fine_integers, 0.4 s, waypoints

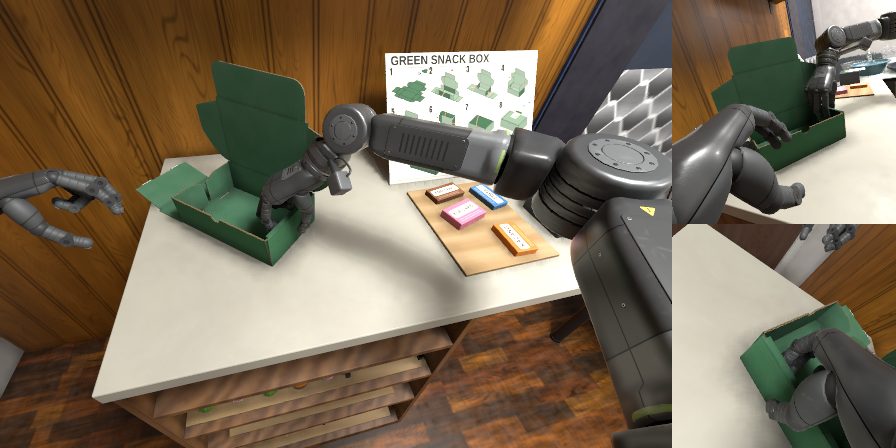R 566 -46 53, 1 0 -100, 23 97 0, 32, tips 15 23 125, 23 70 125, 7 70 125, -10 40 66, -22 39 59. L 569 242 116, -17 -65 -75, -51 70 -49, 51, tips 15 -14 124, 24 -80 126, 6 -79 125, -10 -40 66, -22 -40 59. Base. Head -14 34. Camera 164 -21 446, 69 -20 -69, -24 -97 4
56631,-4615,5320,3655,31094,36,3183,1487,2316,12467,2344,7017,12550,659,6981,12540,-990,4033,6617,-2156,3947,5916,56886,24177,11575,6399,-25777,8928,5059,1455,-1393,12392,2415,-7965,12574,606,-7938,12542,-1031,-4003,6605,-2156,-3959,5910,0,0,0,-2493,6007

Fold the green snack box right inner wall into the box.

56304,-4845,5439,3655,31095,37,3162,1478,2343,12462,2342,7078,12559,663,7000,12547,-994,4027,6617,-2069,3871,5991,56891,24191,11528,6406,-25763,8916,5090,1471,-1357,12411,2411,-7959,12525,588,-7923,12553,-1042,-4016,6607,-2132,-3957,5907,6,2,2,-2486,6006
